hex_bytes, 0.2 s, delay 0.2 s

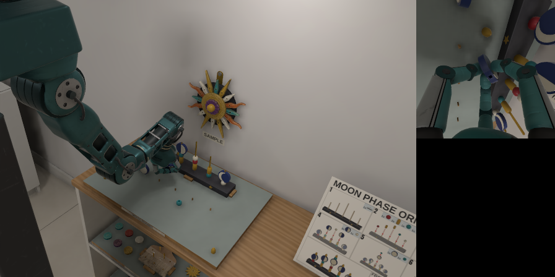R -78 879 1008, 20 92 35, 76 -37 53, 10, tips 0 -11 150, 16 9 152, -10 6 149. Base. Camera 952, 5 58 81, 100 -8 0

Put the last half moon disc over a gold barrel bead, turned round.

75A85D7DD7D27EC4DDFFC8008147F77E07ED7ED8137F37F3800800800
